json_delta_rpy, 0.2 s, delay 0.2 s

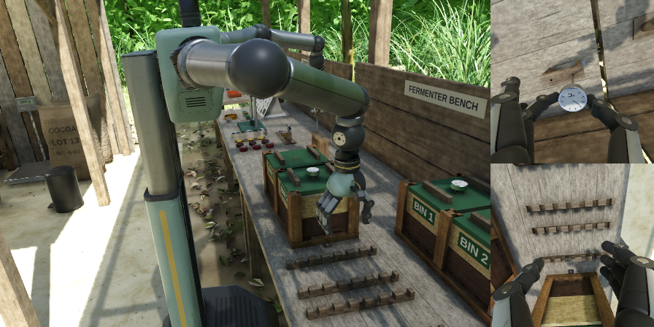R 413 -406 194, 0 -1 -100, -99 -10 0, 90, tips 0 -55 145, 23 53 146, 0 53 147, -23 53 147. L 582 559 255, 1 0 -100, 24 97 0, 38, tips 0 29 145, 23 -85 142, 0 -26 147, -23 -80 144. Base. Camera 152 -1165 690, 2 93 -38, 99 -6 -8

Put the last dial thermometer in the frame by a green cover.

{"right": {"grip": 0.72}, "left": {"position": {"x": -9.3, "y": -40.8, "z": 19.9}, "grip": 0.19, "index": {"index_x": 0.0, "index_y": -1.5, "index_z": -1.3}}}
